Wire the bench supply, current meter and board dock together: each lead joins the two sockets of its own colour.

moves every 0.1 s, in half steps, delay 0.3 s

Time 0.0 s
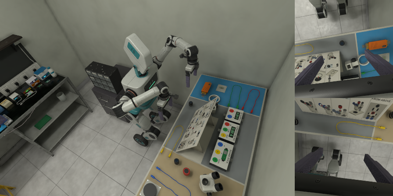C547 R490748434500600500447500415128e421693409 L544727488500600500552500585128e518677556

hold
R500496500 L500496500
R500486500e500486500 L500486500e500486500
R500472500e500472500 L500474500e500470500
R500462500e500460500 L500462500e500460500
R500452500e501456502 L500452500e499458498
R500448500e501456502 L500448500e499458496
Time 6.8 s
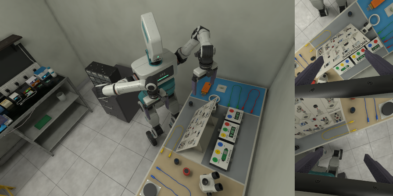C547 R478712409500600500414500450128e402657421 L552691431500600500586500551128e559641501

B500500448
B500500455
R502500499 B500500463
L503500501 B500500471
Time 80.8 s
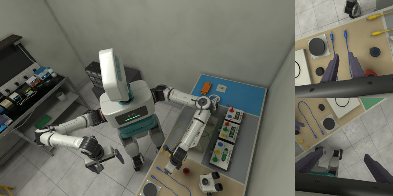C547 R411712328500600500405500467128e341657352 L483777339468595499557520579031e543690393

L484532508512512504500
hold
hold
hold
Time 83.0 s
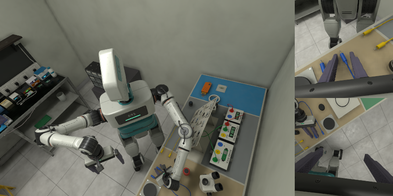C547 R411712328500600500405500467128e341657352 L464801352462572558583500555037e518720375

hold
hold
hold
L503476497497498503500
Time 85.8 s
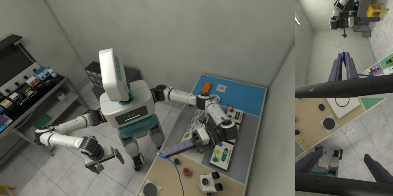C547 R411712328500600500405500467128e341657352 L488649316404507472504599510011e547684399

L572382550461464515500e544500578
L584398565451456512500
L593416576448452509500
L601432586447448507500
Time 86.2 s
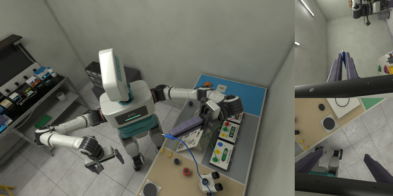C547 R411712328500600500405500467128e341657352 L499619322412487454491599489011e549677407

L603446594452448507500
L606458595466454506500
L606464595484462508500e510522601
L605468593502470512500
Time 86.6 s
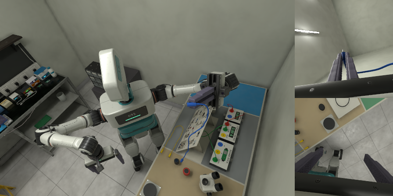C547 R411712328500600500405500467128e341657352 L516604337431464437495589454011e560685428

L605474593519474516500
L605482591533474526500
L605488593542472538500
L605494593544464550500
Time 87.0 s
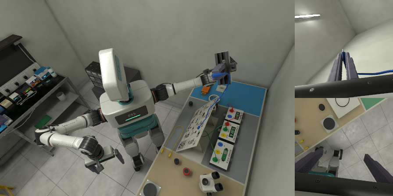C547 R411712328500600500405500467128e341657352 L542595360458451424506583444011e563691450

L603498594540456560500
L602506594522448571500
L602514596502440574500
L609522598478440566500
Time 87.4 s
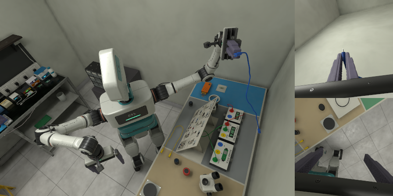C547 R411712328500600500405500467128e341657352 L562593378484467407493594468011e561687459

L614528598456446553500
L616536593443460536500
L615538590442474522500
L613538586450486510500
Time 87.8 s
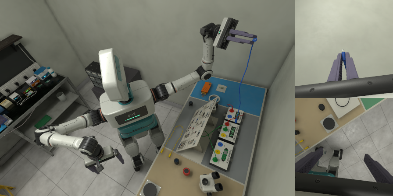C547 R411712328500600500405500467128e341657352 L585595400538475411459582460011e560687464

L609538585459492505500
L609542585468494501500
L607544586477496500500e485540518
L606546589485496501500e493524505
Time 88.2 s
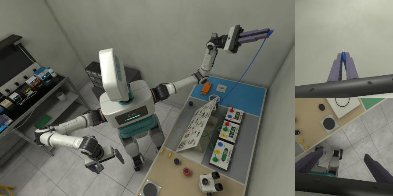C547 R411712328500600500405500467128e341657352 L610603419562453437459549423011e558708475

L601550588491496504500e498510501
L594562586493500511500e500506496
L585578586494504517500
L570596578491508527500
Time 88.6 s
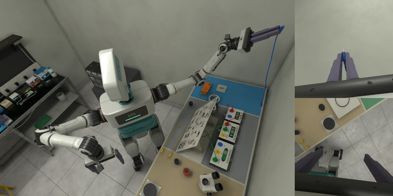C547 R411712328500600500405500467128e341657352 L633613438564444448461534414011e555717480

L557612573489510538500
L539626564484512549500e481528522
L523636555481512556500e473536529
L506644545476510562500e460546541
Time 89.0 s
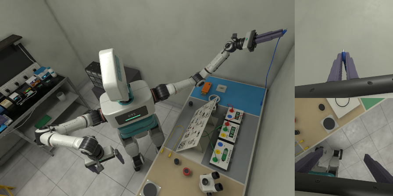C547 R411712328500600500405500467128e341657352 L653633459571451449453521414011e554719480

L492648535474506567500e451546546
L478650527471500571500e444544549
L471650519468496574500e443538543
L466652513467490578500e446528539
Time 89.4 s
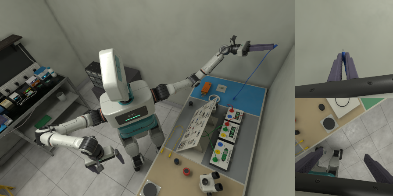C547 R411712328500600500405500467128e341657352 L657664470583476449445484418011e548727486

L464652507466484581500e454514536
L463652503470476584500e466498530
L461650500475470586500e487480522
L461642493483468592500e513458512
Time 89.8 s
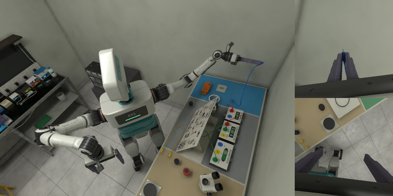C547 R411712328500600500405500467128e341657352 L652692474589509454466445424011e536736496

L461628482490470593500e544436497
L462602474500478592500e569418472
L464578466507488587500e585408447
L456574452500486585500e577420433
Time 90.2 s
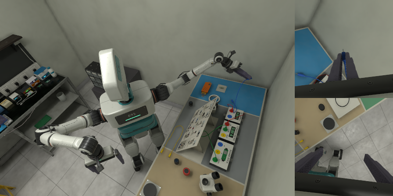C547 R411712328500600500405500468128e341657352 L642728474572562468532430437011e532733501

L444584436488470581500e564452431
L441584433473450564500
L444580436463430537500
L446576441455418521500e424602560
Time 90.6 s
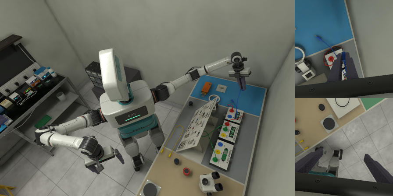C547 R411712328500600500405500467128e341657352 L633747465522594474576467444011e548715491

L447570443448416511500e398628558
L451566448445422508500e384632537
L455566455445432508500e382624514
L466560466454450509500e403588504
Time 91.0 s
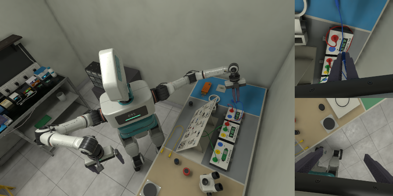C547 R411712328500600500405500467128e341657352 L621764451516589457598482500011e544724493

L480550475470470505500e434516529
L489536489484484502500e463454555
L494520500e483456540
L498504501498498501500
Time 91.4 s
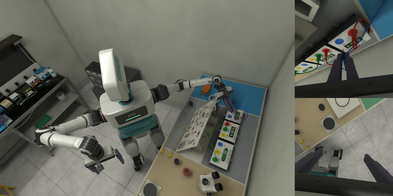C547 R411712328500600500405500467128e341657352 L613777443533574441589495545011e521749498

hold
L500500500
hold
hold
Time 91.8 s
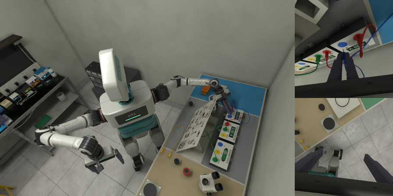C547 R411712328500600500405500467128e341657352 L612782442537570438586500551011e516742506

hold
hold
hold
hold
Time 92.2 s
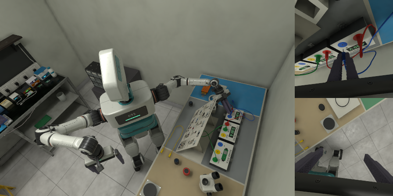C547 R411712328500600500405500467128e341657352 L612782442537570439586500551011e516742506

hold
hold
hold
hold
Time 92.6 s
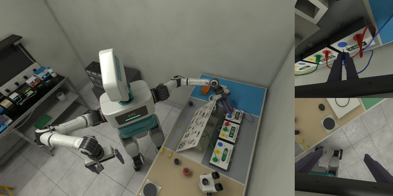C547 R411712328500600500405500467128e341657352 L612782442537570439586500551011e516742506

hold
hold
hold
L500508500
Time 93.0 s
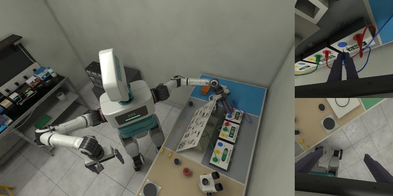C547 R411712328500600500405500467128e341657352 L612782442537570439586500551011e516742506

L500518500e499494503
L500520500e500488506
L500516500e501486508
L500512500e502490506
L500508500e502490506
L498510501e502488506
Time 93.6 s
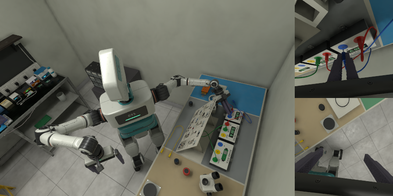C547 R411712328500600500405500467128e341657352 L612784442537570438586500551011e516741506

L498514501e504486505
L499522503503502503500e508486504
L497530503e510488503
L496534506507500506500e510486503
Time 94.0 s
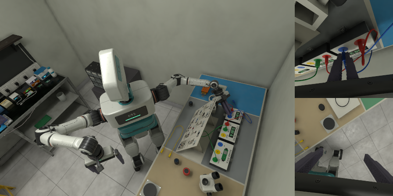C547 R411712328500600500405500468128e341657352 L612786442537570438586500551011e516739508

L493540509509500507500e511486502
L493540509e511486502
hold
L497520503504500505500
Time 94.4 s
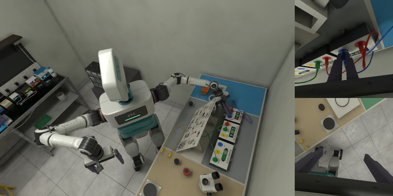C547 R410712328500600500405500467128e341657352 L612788442537569438586499551011e517736508

L500510500501500502500e501490504
L502504499500500500500e503482507
L501498497500500500500e504484505
L501496497e501490504
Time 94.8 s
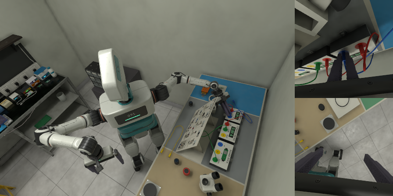C547 R410712328500600500405500467128e341657352 L612790442537570438586500551011e517735509

hold
hold
hold
L502496499497500499520
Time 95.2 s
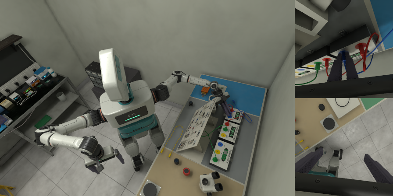C547 R411712328500600500405500467128e341657352 L612790442536570438586500551011e518732510

hold
hold
hold
hold
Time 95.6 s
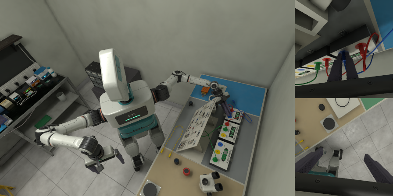C547 R411712328500600500405500467128e341657352 L612790442536570438586500551011e518732510

hold
L496492506
L489476517503502501500e493468515
L489452521510514505500e518436515
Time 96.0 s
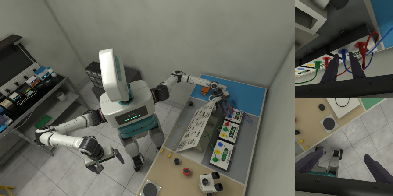C547 R411712328500600500405500467128e341657352 L612789442537569438586500551031e518732510

L495428515521536511500e561424492
L507424497528552517500e600428460
L525440482530560517500e626438425
L536454476528562513500
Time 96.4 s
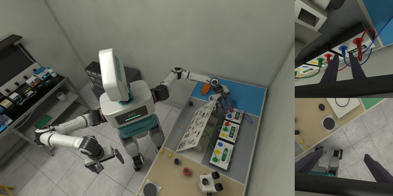C547 R411712328500600500405500467128e341657352 L610781445530573439590500544031e518725512

L547468517533556490500
L560488576540546459500
L564522615555536452500e493480509
L558560621570530465500e502480495
